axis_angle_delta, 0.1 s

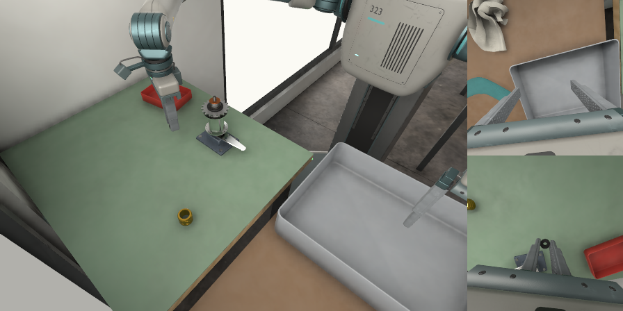R 670 -288 942, 0 0 -100, -27 -96 0, 24. L 542 365 1022, 0 0 -100, 0 -100 0, 128. Base. Camera 927 256 1459, -44 -49 -75, -74 67 -1

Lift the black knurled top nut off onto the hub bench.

right position: 0.8 -0.5 -5.9; rotation: -0.02 -0.05 -1.00 8.4; gripper: 0.0
left position: 0.0 0.0 0.0
base: 0.0 0.0 0.0
